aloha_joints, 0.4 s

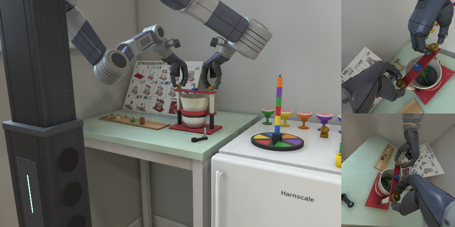R joints 35 61 -70 64 84 -71 -55, 569 -130 1041, -1 -1 -100, 28 96 -1, 28, tips 15 25 124, 24 69 125, 6 68 125, -10 41 65, -22 39 59. L joints -53 42 53 82 -22 -73 -19, 572 28 1040, 0 0 -100, -96 27 0, 28, tips 15 -25 125, 24 -68 125, 6 -68 125, -10 -41 64, -22 -40 58. Torso joints 752. Base. Camera -564 -655 1218, 82 53 -23, 53 -85 -3
[-0.919, 0.739, 0.925, 1.435, -0.388, -1.265, -0.333, 0.29, 0.015, -0.025, 0.125, 0.024, -0.068, 0.125, 0.006, -0.068, 0.125, -0.010, -0.041, 0.064, -0.022, -0.040, 0.058, 0.606, 1.064, -1.219, 1.125, 1.470, -1.239, -0.952, 0.29, 0.015, 0.025, 0.124, 0.024, 0.069, 0.125, 0.006, 0.068, 0.125, -0.010, 0.041, 0.065, -0.022, 0.039, 0.059, 0.752, 0.000, 0.000, 0.000]

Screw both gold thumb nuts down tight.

[-1.047, 0.850, 0.939, 1.266, -1.055, -1.277, 0.663, 0.30, 0.015, -0.025, 0.125, 0.023, -0.068, 0.125, 0.006, -0.068, 0.125, -0.010, -0.041, 0.066, -0.021, -0.040, 0.059, 0.270, 1.242, -1.185, 0.536, 1.692, -1.659, -1.857, 0.30, 0.015, 0.025, 0.124, 0.024, 0.069, 0.125, 0.006, 0.068, 0.125, -0.010, 0.040, 0.066, -0.021, 0.039, 0.060, 0.753, 0.000, 0.000, 0.000]
